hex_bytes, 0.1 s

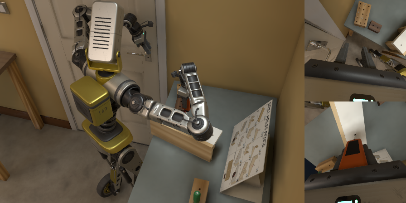R 107 1156 1082, 0 100 0, 53 0 85, 42. L -79 1130 1471, 43 90 -2, -4 -1 -100, 36. Base. Camera 1445, -4 73 69, 100 5 0

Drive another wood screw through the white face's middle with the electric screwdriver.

800800800800800800B61800800800800800800AC8800800800
